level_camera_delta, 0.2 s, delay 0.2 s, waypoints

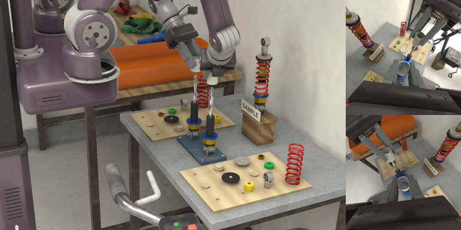R 123 567 1489, -6 70 71, 100 1 7, 30. L 79 568 1586, 50 70 -51, -72 1 -69, 29. Base. Camera 840, 1 43 90, 100 -1 0

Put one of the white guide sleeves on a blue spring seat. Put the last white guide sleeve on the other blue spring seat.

R500558500500500500470 L500560501499499500471 B500500500
